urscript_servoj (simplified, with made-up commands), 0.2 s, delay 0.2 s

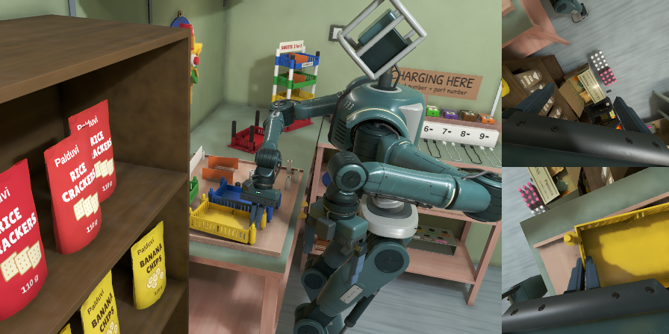R joints 77 -12 -100 82 -107 65 15, 343 209 872, 5 29 -96, 99 -14 1, 4. L joints 89 136 -78 119 -83 100 -143, 121 559 1044, 1 0 -100, -79 61 -1, 110. Torso joints 416. Base. Camera 156 1295 1580, 17 -89 -42, -97 -22 7
right: servoj([1.3468, -0.2029, -1.7430, 1.4299, -1.8598, 1.1346, 0.2593])
right: rq_move(245)
left: servoj([1.5583, 2.3725, -1.3567, 2.0819, -1.4559, 1.7384, -2.5016])
left: rq_move(0)
set_torso([0.416])
set_base([0.000, 0.000, 0.0000])

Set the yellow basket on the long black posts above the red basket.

right: servoj([1.3641, -0.1970, -1.7277, 1.4476, -1.8481, 1.1503, 0.2648])
right: rq_move(255)
set_base([0.000, 0.000, -0.0001])
